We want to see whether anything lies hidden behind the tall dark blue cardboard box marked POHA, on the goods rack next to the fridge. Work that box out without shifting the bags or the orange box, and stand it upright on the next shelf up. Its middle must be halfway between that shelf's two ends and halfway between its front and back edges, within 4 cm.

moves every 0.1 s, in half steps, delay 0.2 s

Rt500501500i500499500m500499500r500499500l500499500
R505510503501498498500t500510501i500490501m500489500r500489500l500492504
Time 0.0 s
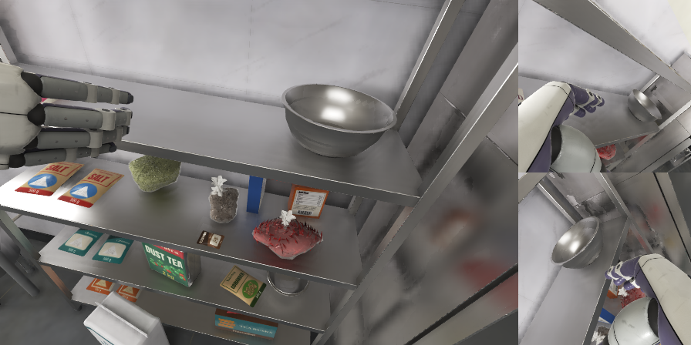C539 R451527312501535594599516494096t515488623i521606624m504606625r487607622l472604602e434575221 L318515373588522459456506410096t515512623i521394624m504394625r487393622l472396602e239585380

R511526511500498494500t500512503i500493502m500494500r500492500l500495503
R520548524499496489500t500507501i500494501m500496500r500497500l500499501
R529568539499494487500t500505501m500499500r500498500l500498501
R535582555498494485500t501518501i500490501m500495500r500497500
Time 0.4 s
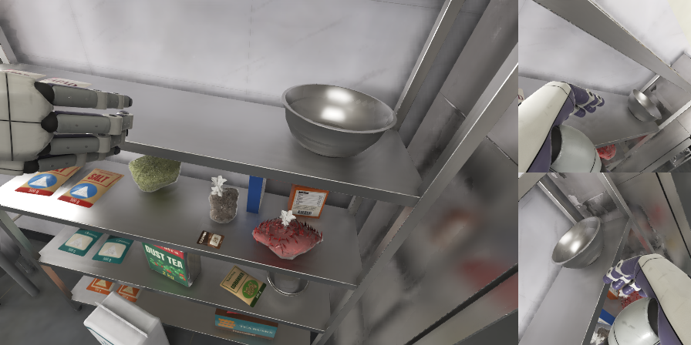C539 R452529313500535594599514494087t515496625i521598626m504599625r488598622l472599605e436577222 L318514373588522459456506410096t515512623i521394624m504394625r487393622l472396602e239585380

R536586568493498486500t500499499i500499499m500496500
R530580581489504489500t500507500i500497500m500497500
R523572593484510491500t500492499i500504499
R514564601480516497500t500494499m500501500
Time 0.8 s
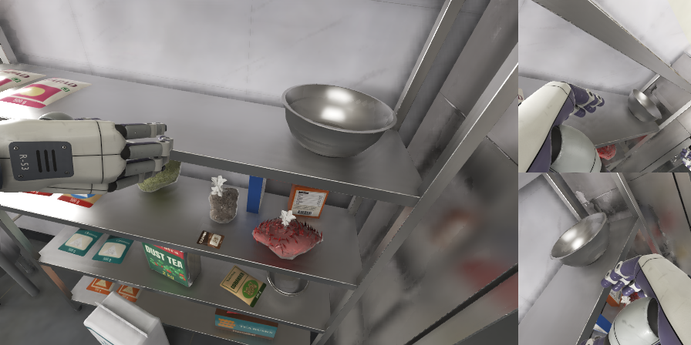C539 R459546324501538593600504497073t515505626i521592626m504595625r488596622l472597606e439588224 L318515373588522459456506410096t515512623i521394624m504394625r487393622l472396602e239585380

R509562606477524502500m500501500
R505566597476526506500t500496499
R502574583479526509500
R501584565483524508500
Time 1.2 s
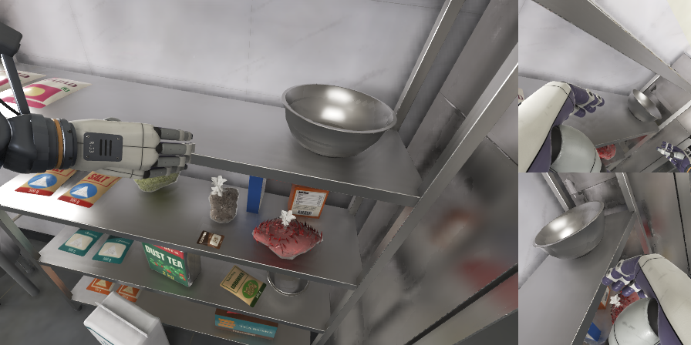C539 R462559343513550586599501485081t515499625i521595626m504595625r488596622l472597606e447583237 L318514373588522459457506410096t515512623i521394624m504394625r487393622l472396602e239585380

R501598550486522507500
R502608540488518505500
R503612534491516502500
R506614533496512501500
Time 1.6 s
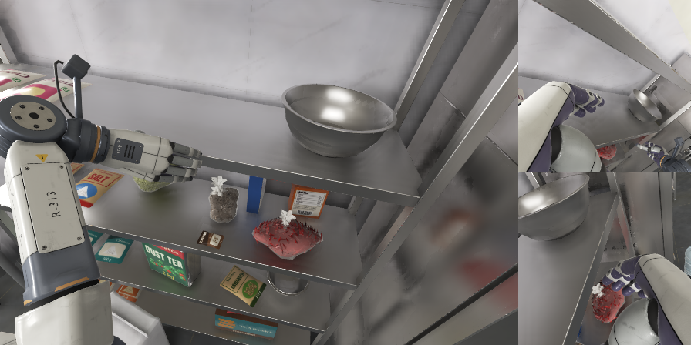C539 R463577356522560576595503470082t515498624i521595626m504595625r488596622l472597606e457592263 L318515374588522459456506410096t515512623i521394624m504394625r487393622l472396602e239585380

R509616536498510499500
R517614536501508498500
R523614537503504495500
R529610539506502493500
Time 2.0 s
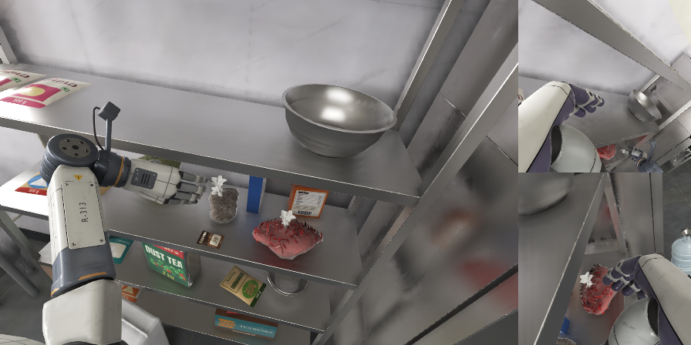C539 R464600363528563573592502462082t515498624i521595626m504595625r488596622l472597606e457594265 L318514373588522459456506410096t515512623i521394624m504394625r487393622l472396602e239585380

R533608540506500493500
R541604542506496493500
R550600545506494493500
R559594549508492494500
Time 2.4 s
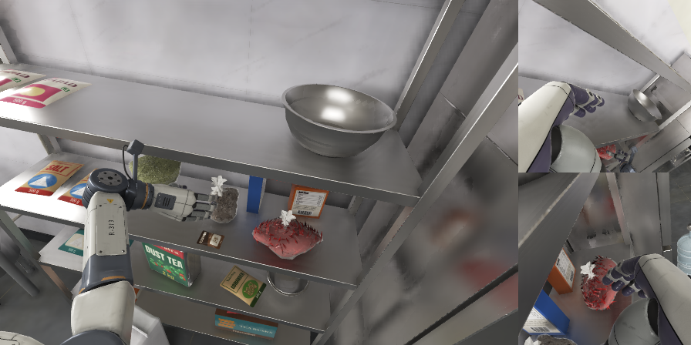C539 R470622371532559574592500461082t515498624i521595626m504595625r488596622l472597606e457599267 L318515373588522459456506410096t515512623i521394624m504394625r487393622l472396602e239585380

R567586551506490493500
R574576557505490495500
R578566564503490497500
R580552571502490501500e488558551
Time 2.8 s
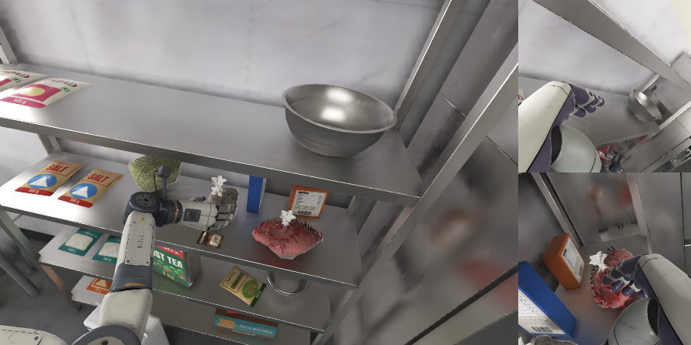C539 R482640381530554579594497466082t515498624i521595626m504595625r488596622l472597606e457607270 L318515373588522459456506410096t515512623i521394624m504394625r487393622l472396602e239585380

R579542577499490502500e485554562
R570530577499492502500e483548570
R556520571498494501500
R540508558
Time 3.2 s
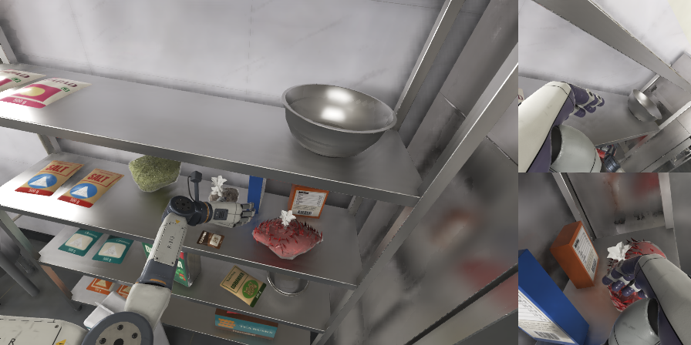C539 R497650395524554581596498473082t515498624i521595626m504595625r488596622l472597606e455619279 L318515373588522459457506410096t515512623i521394624m504394625r487393622l472396602e239585380

R526502542500498500500
R516500527
hold
hold
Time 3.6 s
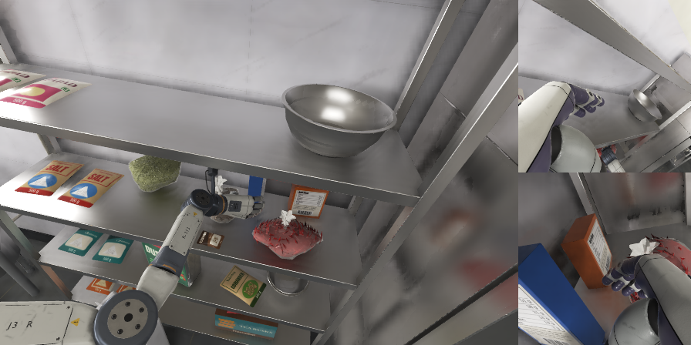C539 R504653405521555581597498476082t515498624i521595626m504595625r488596622l472597606e451625291 L318515373588522459456506410096t515512623i521394624m504394625r487393622l472396602e239585380

hold
hold
R506502516
R512506534499498502500
R517508552
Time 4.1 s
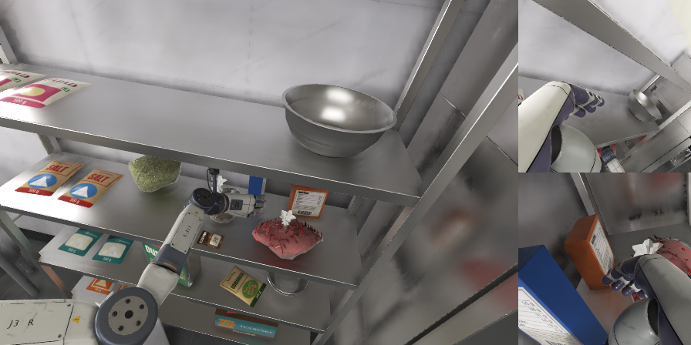C539 R505653406521555581597498476082t515498624i521595626m504595625r488596622l472597606e451626293 L318515373588522459456506410096t515512623i521394624m504394625r487393622l472396602e239585380

R521506560499498502500
R519506559
R518502555
R516500550
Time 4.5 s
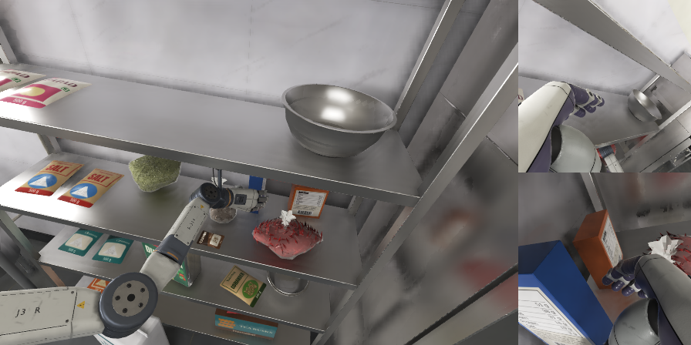C539 R508654415520555581597499477082t515498624i521595626m504595625r488596622l472597606e447628303 L318515373588522459457506410096t515512623i521394624m504394625r487393622l472396602e239585380

R514498547
R510500540
R506500531
R504500518
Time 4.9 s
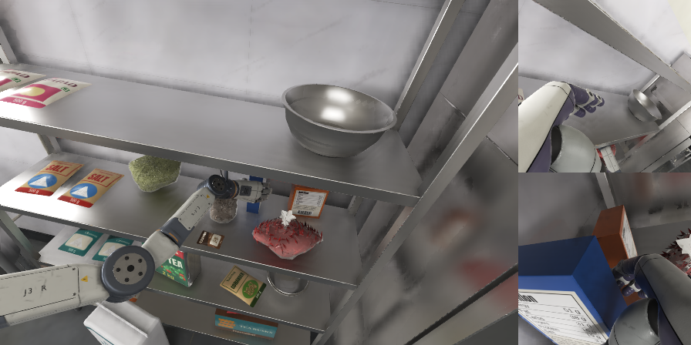C539 R511655425519555581597499477082t515498624i521595626m504595625r488596622l472597606e441626318 L318515373588522459456506410096t515512623i521394624m504394625r487393622l472396602e239585380

R503500505500500500500
hold
R501500498
hold
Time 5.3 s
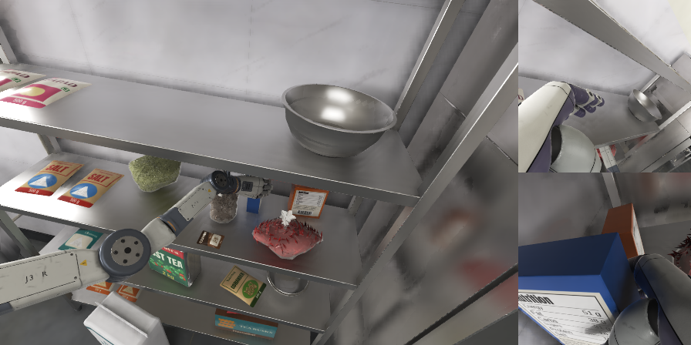C539 R512655429519555581597499477082t515498624i521595626m504595625r488596622l472597606e437624324 L318515373588522459456506410096t515512623i521394624m504394625r487393622l472396602e239585380

Rt500513500i500489500m500488500r500489500l501493503
Rr500488500
Rt500512500i500489500m500488500r500489500l501492502
Rt500511500i500503500m500488500r500488500l500489501
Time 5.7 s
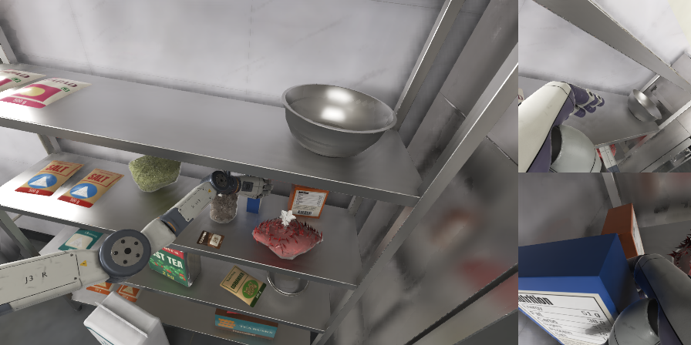C539 R512655429519555581597500477081t515499624i521595626m504595625r488595622l472597606e437624324 L318515373588522459456506410096t515512623i521394624m504394625r487393622l472396602e239585380

Rt500511500m500488500r500488500l500488500
Rt500509500m500495500r500488500l499489500
Rt500504499i500496500m500499499r500499500l500498500
Rt501519496i500488499m500496498r500502499
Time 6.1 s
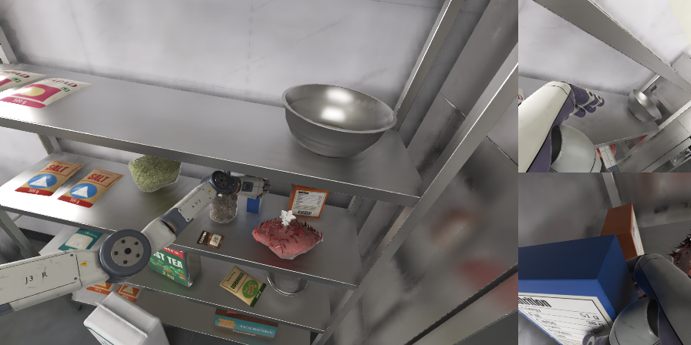C539 R512655429519555581597500477052t515516625i521588626m504577626r488578622l473581609e437624324 L318515373588522459456506410096t515512623i521394624m504394625r487393622l472396602e239585380

Rt502532491i500481498m500492497
Rt502534490i499483498m500489497r501494499
R500498500502500501500t502534489i499484497m501483496r501493499l500497500
R500496500506500500500m501482496l500494500
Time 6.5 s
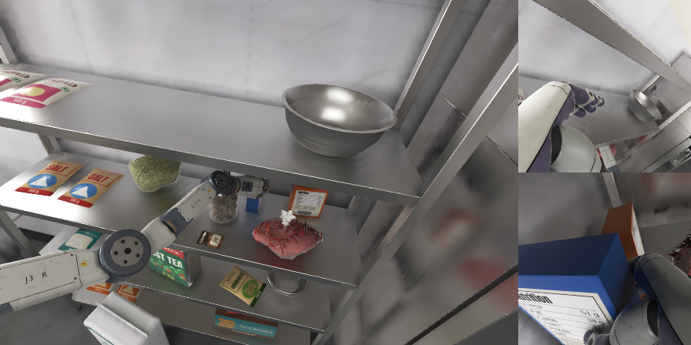C539 R512655429519555581597499477045t516520624i521580625m504579625r487579622l473579609e437624324 L318515373588522459456506410096t515512623i521394624m504394625r487393622l472396602e239585380

R501490498509500498500t503535489i500484498l500498500
R499482496511500499500i500485498r500494499l500499500e513500481
R500474492513500499500
R500474485511500499500
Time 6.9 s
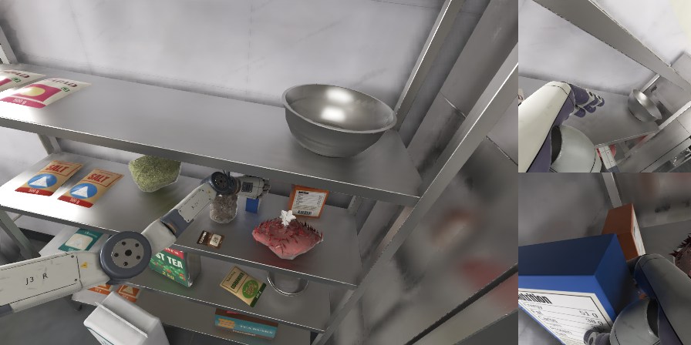C539 R512654429519553583597500477043t516519624i520578625m504577625r487577621l472576609e437625323 L318515373588522459456506410096t515512623i521394624m504394625r487393622l472396602e239585380

R498478485507500498500
R498484491
Rt501536488m501485497
R498496499502500501500
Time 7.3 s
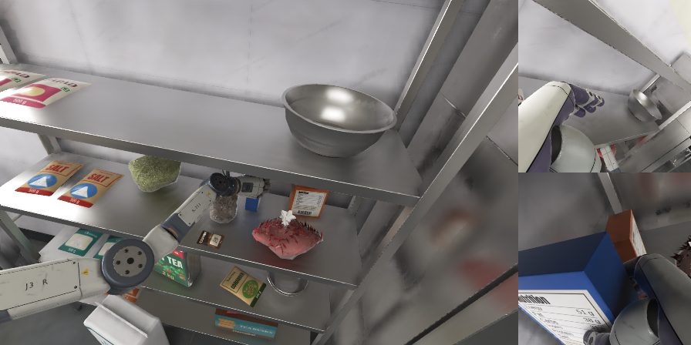C539 R512650427520548586597500477043t516519624i520578625m504577625r487577621l473577609e440625318 L318515373588522459456506410096t515512623i521394624m504394625r487393622l472396602e239585380

hold
R499496498
hold
hold
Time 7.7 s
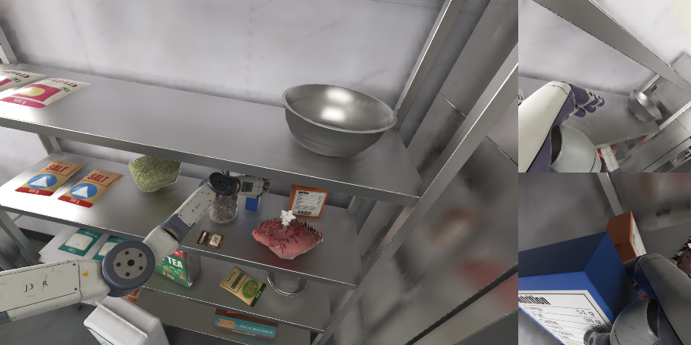C539 R512650427520547586597500477043t515519624i520578625m504577626r487577621l473577609e441625318 L318515374588522459456506410096t515512623i521394624m504394625r487393622l472396602e239585380

R499494498
hold
R499494498
hold
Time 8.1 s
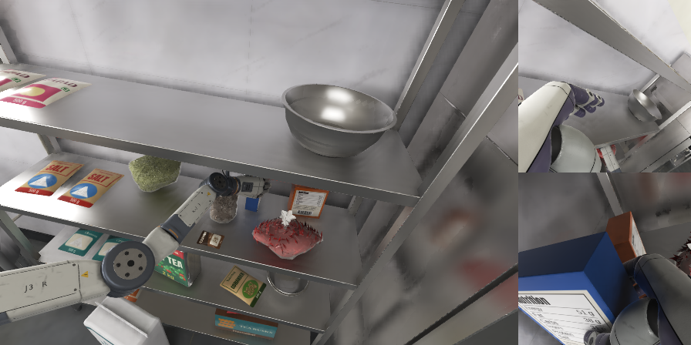C539 R512650427520547586597500477043t515519624i520578625m504577626r487577621l473577609e441625318 L318515373588522459456506410096t515512623i521394624m504394625r487393622l472396602e239585380

hold
R493492480502506499500
R488488461501512496500
R482484435501518496500
R478482420501520496500
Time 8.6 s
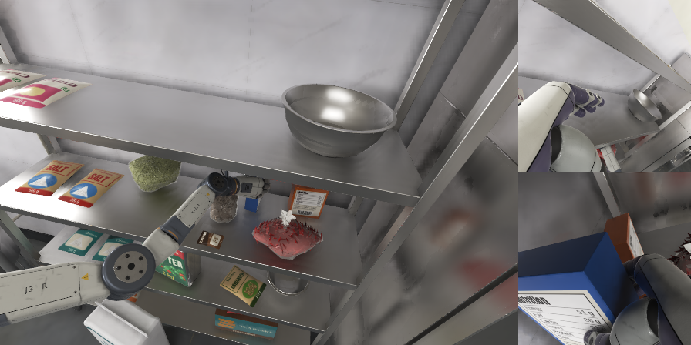C539 R512649425522547585597500475043t515519624i520578625m504577626r487577621l473577609e441626316 L318515374588522459456506410096t515512623i521394624m504394625r487393622l472396602e239585380

R472484412502520494500e531504417
R467488415501518496500e527498422
R464492420501518498500e523492431
R461494423501518498500e519490439
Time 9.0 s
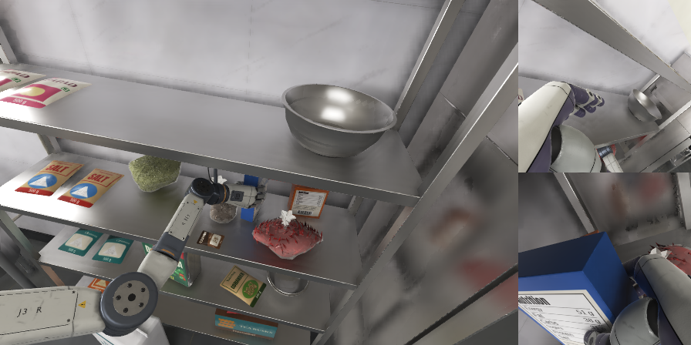C539 R508647410535546582593497462043t515519624i520578625m504577626r487577621l473577609e447629302 L318515373588522458456506410096t515512623i521394624m504394625r487393622l472396602e239585380

R454494425501518498500e517486443
R449494426502516501500
R447492428502516501500
R444492429500516500500
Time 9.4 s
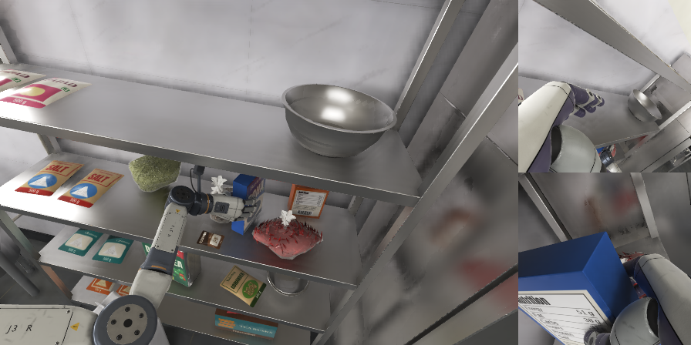C539 R500646395545546577587496451043t515519624i520578625m504577626r487577621l472577609e451627289 L318515374588522459456506410096t515512623i521394624m504394625r487393622l472396602e239585380

R442492431500516500500
R444492431500516500500
R451492429501518498500
R458492427501520498500t500536488m501484495r501495500e502496469
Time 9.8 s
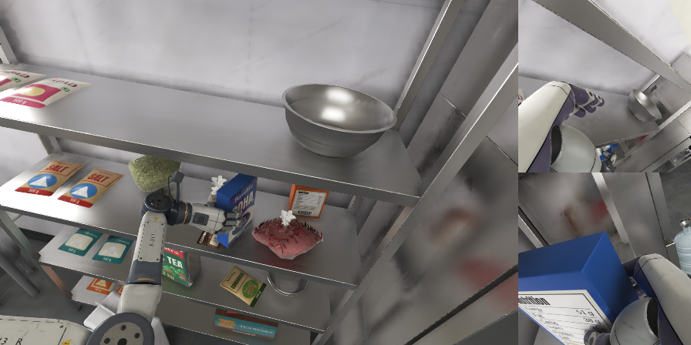C539 R489645381552546572582497442043t515519624i520578625m504577626r487577621l473577609e453624281 L318515373588522459456506410096t515512623i521394624m504394625r487393622l472396602e239585380

R471492424501522498500e498504468
R488490422502524501500e492516467
R509490420500528500500e493516465
R528490420500530500500e492514467
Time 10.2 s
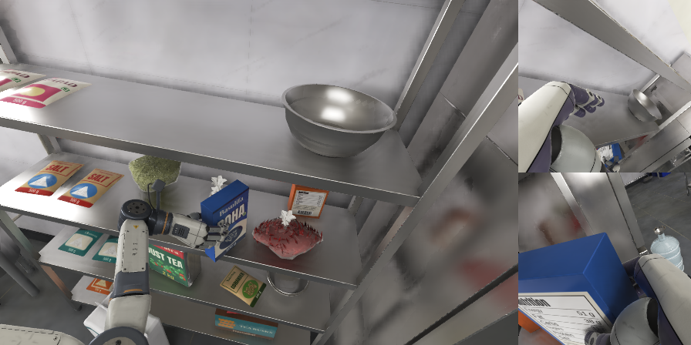C539 R482644366562546564573496432043t514519624i520577625m504577626r487577622l472577609e453623275 L318515373588522459456506410096t515512623i521394624m504394625r487393622l472396602e239585380

R547488426501532498500e488524466
R560484431501530498500e483536473
R573480435501532498500e476550481
R580472441500530500500e475550493
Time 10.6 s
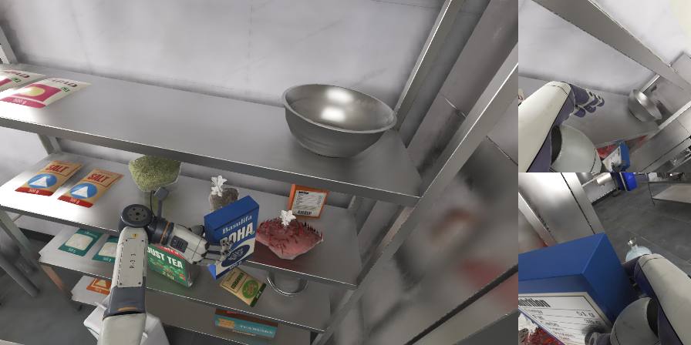C539 R489642351573546551559497419043t514519624i520577625m504577626r487577622l472577609e452626268 L318515373588522459456506410096t515512623i521394624m504394625r487393622l472396602e239585380

R587464445500530500500e477548510
R592454450501528498500t503536488l499499500e481542526
R592444456501526498500e489530541
R593432463501524498500e505498543
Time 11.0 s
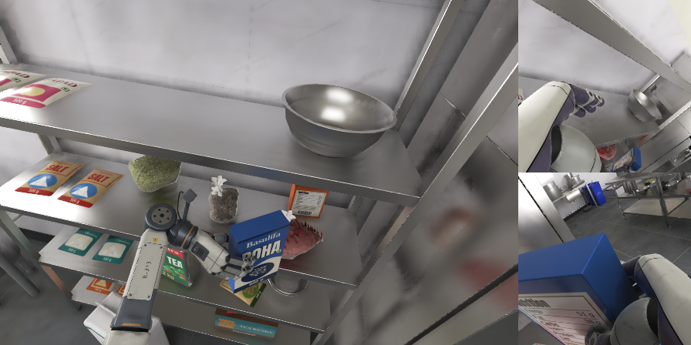C539 R506637339581547535542497409043t514519624i520577625m504577626r487577622l472577609e447635266 L318515373588522459456506410096t515512623i521394624m504394625r487393622l472396602e239585380

R584420471501520498500
R577406475501518496500
R565398480501514498500l500498500
R557388482501510498500e529432533
